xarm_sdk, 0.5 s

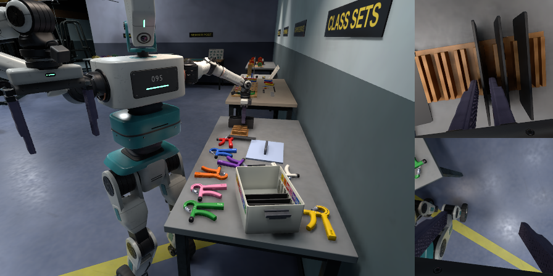R 291 -369 386, 0 0 -100, 0 -100 0, 128. L 7 773 63, -1 0 -100, -52 85 0, 20. Base. Camera 889 -494 606, -64 65 -40, 72 70 -1
right.set_servo_cartesian([291.0, -369.1, 386.2, -180.0, -0.1, -0.1])
right.set_gripper_position(850)
left.set_servo_cartesian([7.1, 773.3, 63.1, 179.8, -0.3, -148.4])
left.set_gripper_position(131)
base.move(0.0, 0.0, 0.0)

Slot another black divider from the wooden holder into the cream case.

left.set_servo_cartesian([7.1, 773.3, 63.2, 179.8, -0.3, -148.4])
left.set_gripper_position(0)
base.move(-0.1, 0.0, 0.0)
